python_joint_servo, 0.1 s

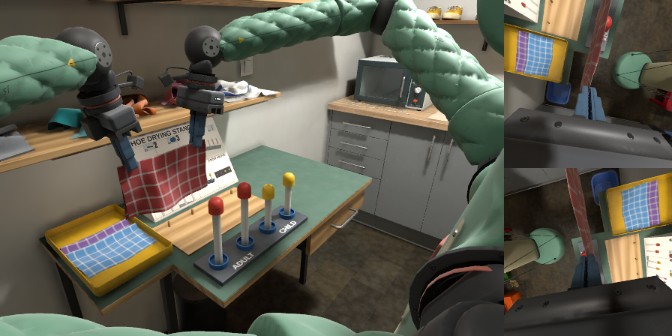R joints 126 34 -112 110 -58 68 -24, 686 -16 388, 0 22 -97, 100 1 0, 3. L joints 113 49 -96 114 -67 83 -25, 684 153 390, 0 -22 -97, -100 -2 0, 3. Torso joints 657. Base. Camera 119 429 645, 60 -68 -42, -75 -66 0
right.servo_j([2.192, 0.585, -1.960, 1.922, -1.009, 1.181, -0.419])
right.gripper.move(0.003)
left.servo_j([1.964, 0.861, -1.673, 1.984, -1.172, 1.441, -0.436])
left.gripper.move(0.003)
torso.move(0.657)
base.move(0.000, 0.000, 0.000)

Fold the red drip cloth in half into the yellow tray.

right.gripper.move(0.005)
left.gripper.move(0.006)
base.move(0.000, 0.014, 0.000)
